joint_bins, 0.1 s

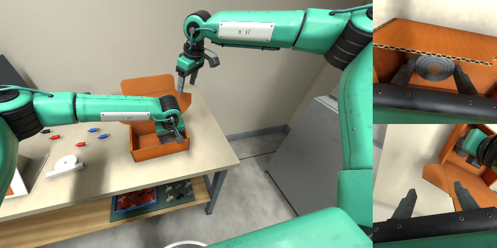R joints 118 33 -109 90 -69 76 -168, 656 -146 233, 15 13 -98, -65 76 0, 71. L joints 95 9 -106 93 -98 74 -91, 579 -54 19, 21 1 -98, -6 100 0, 71. Torso joints 482. Base. Camera 136 -20 528, 71 -17 -69, -23 -97 0

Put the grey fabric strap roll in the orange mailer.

128 128 128 128 128 128 128 165 128 128 128 128 128 128 128 150 128 128 128 128
